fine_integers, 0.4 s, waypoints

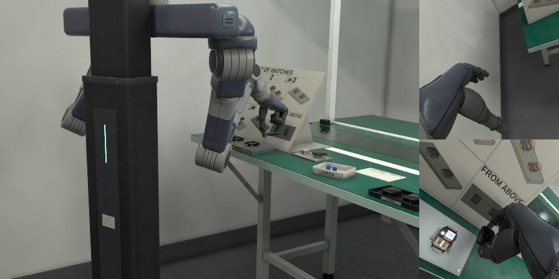R 451 -127 69, 0 0 -100, 93 -36 0, 25, tips 15 18 124, 15 72 125, 6 45 63, -10 42 56, -22 41 51. L 376 419 140, 0 0 -100, -100 0 0, 96, tips 15 12 123, 21 -106 124, 4 -106 125, -13 -107 122, -28 -104 102. Base. Camera -1082 -975 411, 79 57 -21, 58 -81 0
45103,-12707,6944,25885,17719,-8,2490,1507,1846,12447,1473,7191,12501,648,4480,6308,-1014,4225,5610,-2174,4132,5108,37589,41920,13960,22197,-22182,0,9600,1505,1200,12308,2110,-10567,12423,400,-10620,12530,-1254,-10690,12154,-2814,-10437,10222,0,0,0

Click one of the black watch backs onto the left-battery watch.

48295,-603,6672,26086,17503,-25,972,1541,2830,12346,1572,6365,12341,649,4482,6300,-1063,4180,5650,-2126,4084,5125,37582,41921,13964,22192,-22182,6,9600,1505,1200,12308,2110,-10567,12423,400,-10620,12530,-1254,-10690,12154,-2814,-10437,10222,11,4,-1
